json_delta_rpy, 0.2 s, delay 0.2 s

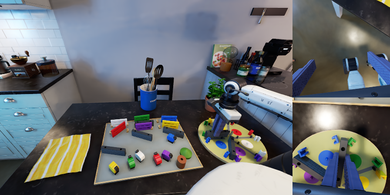R 219 -610 62, 0 0 -100, 77 -64 0, 14. L 396 194 200, 0 0 -100, 0 -100 0, 128. Base. Head -42 31. Camera 137 -60 526, 64 -57 -51, -67 -74 0

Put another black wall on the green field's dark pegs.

{"right": {"position": {"x": 0.0, "y": 0.1, "z": -11.5}, "grip": 0.00}}
